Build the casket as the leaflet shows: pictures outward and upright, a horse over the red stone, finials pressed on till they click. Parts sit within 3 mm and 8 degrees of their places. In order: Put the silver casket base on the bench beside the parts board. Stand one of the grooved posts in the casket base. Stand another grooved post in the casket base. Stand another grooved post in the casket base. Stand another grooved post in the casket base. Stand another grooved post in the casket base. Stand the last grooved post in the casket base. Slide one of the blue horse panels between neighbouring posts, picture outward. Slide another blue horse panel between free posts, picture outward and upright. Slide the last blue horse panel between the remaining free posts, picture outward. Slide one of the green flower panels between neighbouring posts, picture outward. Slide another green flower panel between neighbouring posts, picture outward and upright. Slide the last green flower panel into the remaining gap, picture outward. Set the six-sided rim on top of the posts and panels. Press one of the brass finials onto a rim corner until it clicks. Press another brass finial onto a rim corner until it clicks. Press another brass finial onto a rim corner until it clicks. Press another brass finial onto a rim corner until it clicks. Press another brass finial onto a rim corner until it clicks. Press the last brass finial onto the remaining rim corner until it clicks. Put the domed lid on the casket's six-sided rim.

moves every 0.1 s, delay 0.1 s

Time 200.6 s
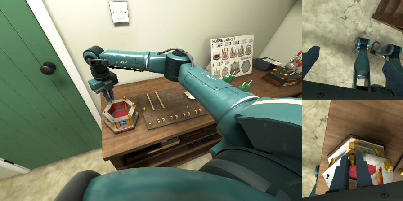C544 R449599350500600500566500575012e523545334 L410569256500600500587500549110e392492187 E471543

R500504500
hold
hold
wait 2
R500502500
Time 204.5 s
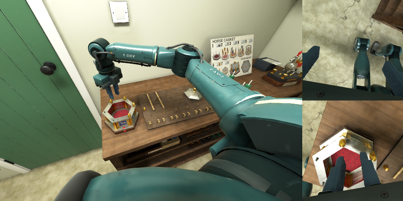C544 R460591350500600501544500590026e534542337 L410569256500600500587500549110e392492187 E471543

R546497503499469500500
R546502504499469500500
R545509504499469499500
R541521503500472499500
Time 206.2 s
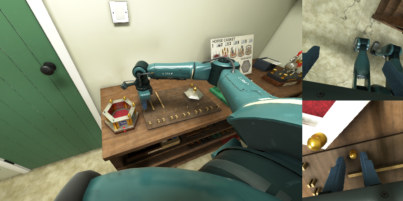C544 R491615353500600500472500596026e564553336 L410569256500600500587500549110e392492187 E471543

R500514501
R500513500
R500508500
hold
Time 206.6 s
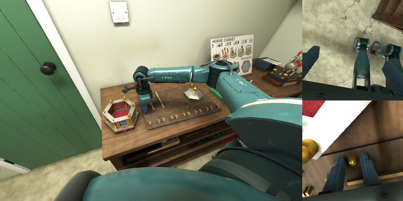C544 R491619353500600500472500596026e563555335 L410569256500600500587500549110e392492187 E471543

hold
R500500499500500501474
hold
hold
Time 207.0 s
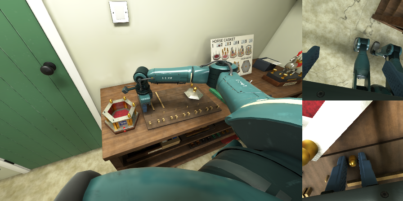C544 R490620353499600500472500596013e564555335 L410569256500600500587500549110e392492187 E471543

hold
hold
hold
R500491501
R499480500
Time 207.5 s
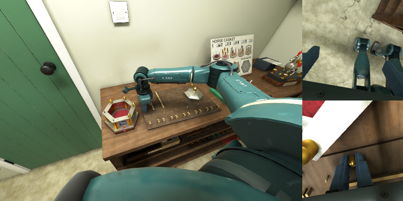C544 R491618353500600500472500596012e564554335 L410569256500600500587500549110e392492187 E471543

R496467499
R493460497
R486454494
R479453490499499499500
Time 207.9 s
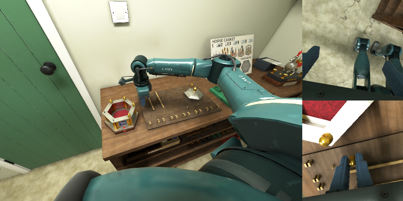C544 R486600351499600500472499596012e562548337 L410569256500600500587500549110e391492187 E471543

R468458486e470479505
R460468482500498500500
R453479479
R450489477500498500500
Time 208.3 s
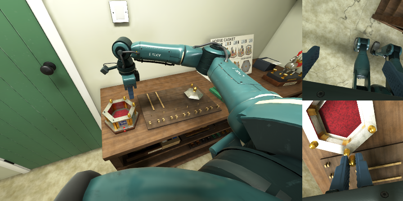C544 R469588343500600500470500595012e547541338 L410569256500600500587500549110e392492187 E471543

R449497477
R450502477500498501500
R456509480
R465514484500499500500
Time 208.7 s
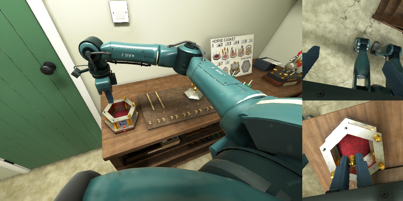C544 R451589335500600500468500595012e527541335 L411569256500600500587500549110e392492187 E471543

R478516490
R489516495
R497510498
hold
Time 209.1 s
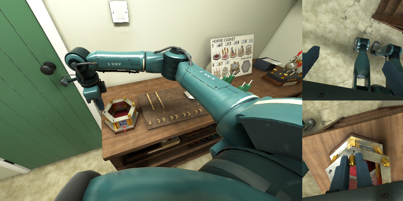C544 R445595332500600500468501595012e520544333 L410569256500600500587500549110e392492187 E471543

hold
hold
R501501501500500501500
R501503501501499501500
R501504501501499501500
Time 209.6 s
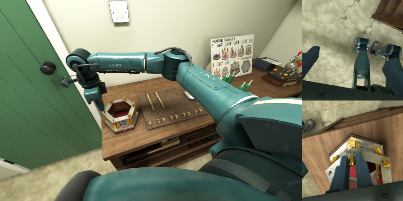C544 R445595332499600500467500594012e521544333 L410569256500600500587500549110e392492187 E471543

R501505500
R501506500
R500506500
R500505500
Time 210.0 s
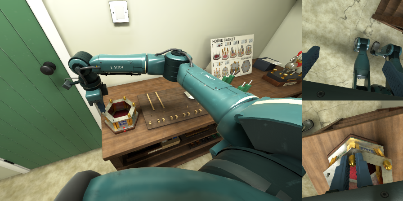C544 R446597332499600500467499594012e522545334 L410569256500600500587500549110e392492187 E471543

R500504500
R500504500
R500504500
hold
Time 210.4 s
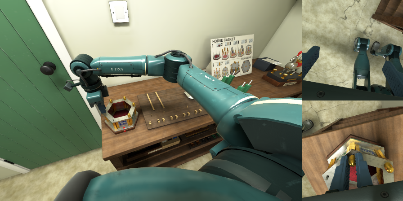C544 R446599332499600501467499594012e522546334 L410569256500600500587500549110e392492187 E471543

R500501500
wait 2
R500501500
R500503500
R500505500
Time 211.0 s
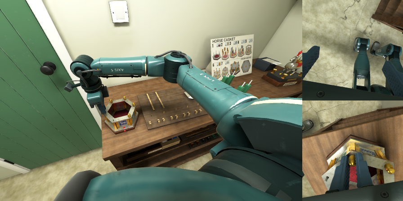C544 R446600332499600500467499594012e522546334 L410569256500600500587500549110e392492187 E471543

R500505500
R500505500
R500506500
R500508500
